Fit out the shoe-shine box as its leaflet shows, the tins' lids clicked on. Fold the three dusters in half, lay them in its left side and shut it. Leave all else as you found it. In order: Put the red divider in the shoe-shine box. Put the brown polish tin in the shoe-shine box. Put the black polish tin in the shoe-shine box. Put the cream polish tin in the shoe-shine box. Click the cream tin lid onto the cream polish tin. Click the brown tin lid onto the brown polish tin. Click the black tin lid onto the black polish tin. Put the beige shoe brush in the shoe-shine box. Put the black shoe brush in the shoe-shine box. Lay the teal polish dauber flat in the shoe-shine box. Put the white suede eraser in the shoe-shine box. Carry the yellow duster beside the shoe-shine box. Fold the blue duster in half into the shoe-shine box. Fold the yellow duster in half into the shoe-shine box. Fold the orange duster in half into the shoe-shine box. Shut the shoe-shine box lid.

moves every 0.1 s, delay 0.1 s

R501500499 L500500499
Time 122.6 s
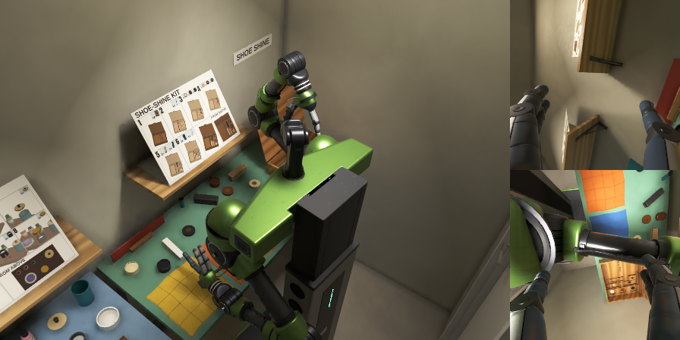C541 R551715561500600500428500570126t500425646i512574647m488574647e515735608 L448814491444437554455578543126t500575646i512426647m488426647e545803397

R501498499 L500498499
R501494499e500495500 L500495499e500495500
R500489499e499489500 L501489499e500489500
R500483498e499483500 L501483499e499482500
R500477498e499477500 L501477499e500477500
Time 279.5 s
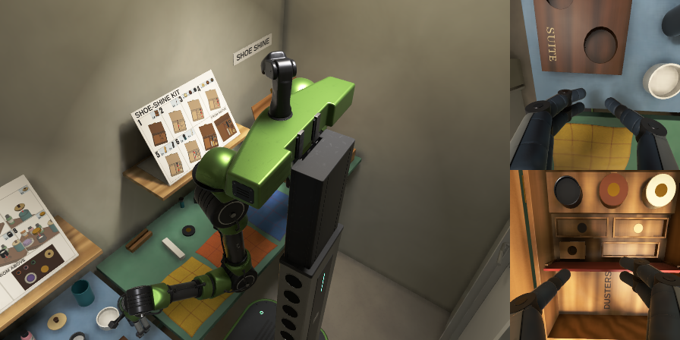C541 R569818660507599515588500452071t500455645i512543646m488543646e552791564 L409823421497600496423501564028t500523645i512479646m488478647e494793454

R450500457503482499500m500501500
R450500457503483499500
R450500458503483499500t500499500i500501500m500502500
R450500459503484499500
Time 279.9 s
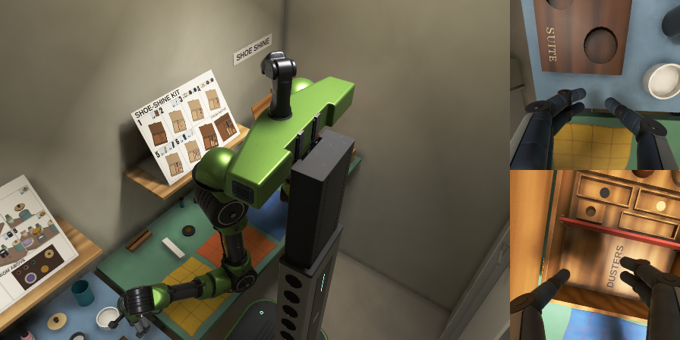C541 R552818645506598520596500471072t500455645i512544646m488544646e545793548 L409823421497600496423501564028t500523645i512479646m488478647e494793454

R449500460503484500500
R448504463502486500500
R446508467502487501500
R445515471501489501500
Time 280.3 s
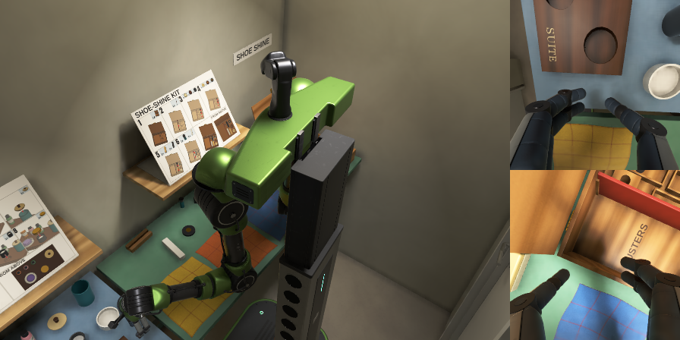C541 R534819632503597524599499489073t500454645i512544646m488545646e543793534 L409823421497600496423501564028t500523645i512479646m488478647e494793454

R445520475501489501500
R446523476500490501500
R447525476500489501500
R448524472500488501500
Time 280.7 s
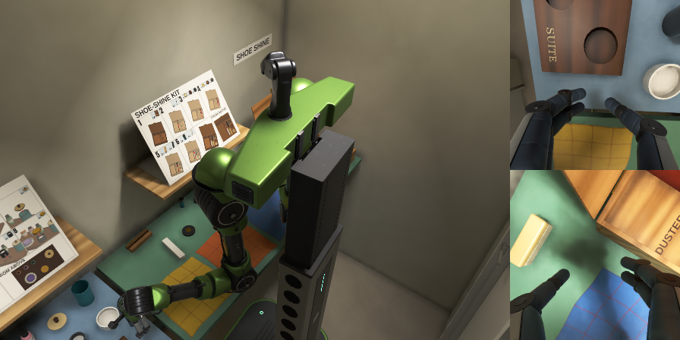C541 R515825623500597525600499502074t500454645i512544646m488545646e547792526 L409823421498600496423501564028t500523645i512479646m488478647e494793454

R450522468501486501500
R454518464501483501500
R458515463500481501500
R462513464500479501500
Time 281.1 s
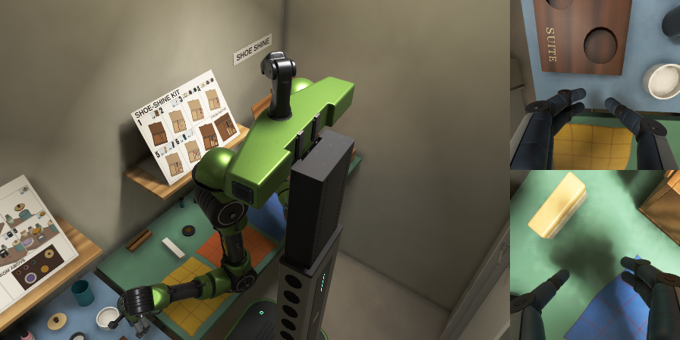C541 R498832612496596526598499518074t500454645i512544646m488545646e553791522 L409823421498600496423501564028t500523645i512479646m488478647e494793454

R465512466500479501500
R466510467500479501500
R465508466499479501500
R463506461500479501500
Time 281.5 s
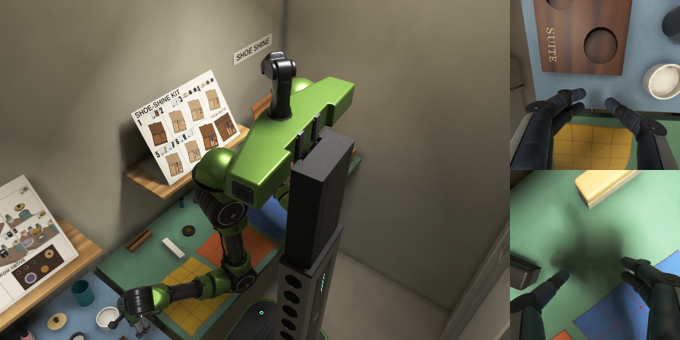C541 R486836600490596524591499542074t500454645i512544646m488545646e557791524 L409823421498600496423501564028t500523645i512479646m488478647e494793454

R460503457500479501500
R459502453501479502500
R459501452501480503500
R459501451501482503500
